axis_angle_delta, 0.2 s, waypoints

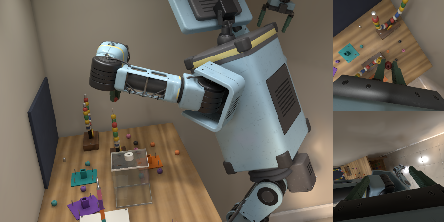R 31 -380 483, 35 0 -94, -77 -57 -28, 110. L 539 143 257, 26 -3 -96, -12 -99 0, 20. Base. Camera -442 1252 765, 51 -78 -37, -85 -52 -6

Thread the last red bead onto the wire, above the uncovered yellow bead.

right position: 0.0 0.0 0.0
left position: -0.5 2.7 -0.3; rotation: 0.22 0.24 0.95 1.0; gripper: 0.0
base: 0.0 0.0 0.0
